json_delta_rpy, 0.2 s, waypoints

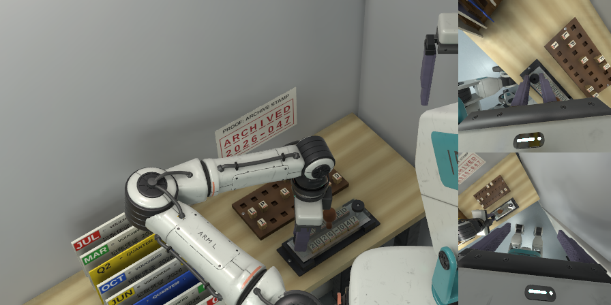R 440 -32 1188, 0 0 -100, 0 -100 0, 128. L 367 251 845, -1 11 -99, 100 8 0, 26. Camera -490 201 2149, 63 13 -76, 10 -99 -9

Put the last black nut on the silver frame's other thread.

{"right": {"position": {"x": 0.2, "y": 0.1, "z": 0.0}}, "left": {"position": {"x": 0.0, "y": 0.0, "z": -5.0}, "grip": 0.32}}
